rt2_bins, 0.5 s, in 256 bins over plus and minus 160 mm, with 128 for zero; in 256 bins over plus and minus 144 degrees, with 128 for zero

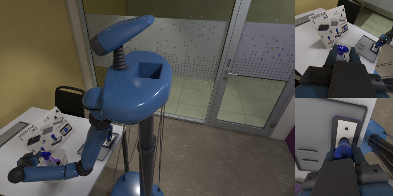R 279 -234 79, 0 0 -100, -98 -19 0, 46. L 542 246 377, 34 -85 -41, -93 -37 0, 36. Base. Camera -252 834 1281, 13 -82 -56, -99 -16 0

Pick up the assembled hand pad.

0 130 127 134 128 128 121 158 128 128 128 128 128 128 158 128 128 128
